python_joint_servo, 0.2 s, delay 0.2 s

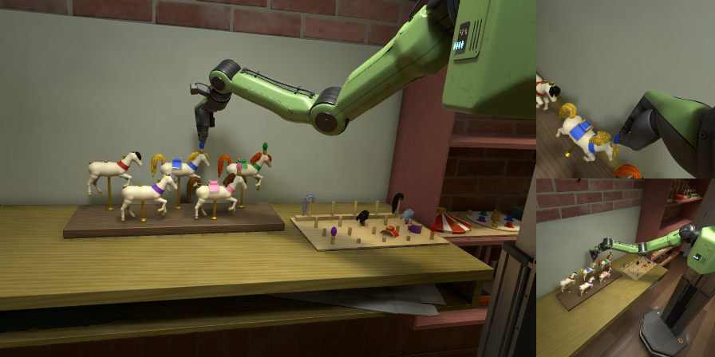R joints 35 38 69 -75 45, 593 -557 240, 8 -13 -99, 51 -85 15, 0, tips 14 38 125, 17 48 125, 6 44 69, -10 41 61. Torso joints 812. Base. Camera 346 536 412, 4 -97 -25, -100 -6 7
arm.servo_j([0.615, 0.656, 1.199, -1.305, 0.780])
arm.gripper.move(0.000)
arm.move_thumb(0.014, 0.038, 0.125)
arm.move_index(0.017, 0.048, 0.125)
arm.move_middle(0.006, 0.044, 0.069)
arm.move_ring(-0.010, 0.041, 0.061)
torso.move(0.812)
base.move(0.000, 0.000, 0.000)

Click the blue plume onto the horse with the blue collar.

arm.servo_j([0.607, 0.664, 1.263, -1.381, 0.777])
arm.move_thumb(0.016, 0.047, 0.122)
arm.move_index(0.018, 0.042, 0.123)
arm.move_ring(-0.010, 0.042, 0.061)
torso.move(0.811)
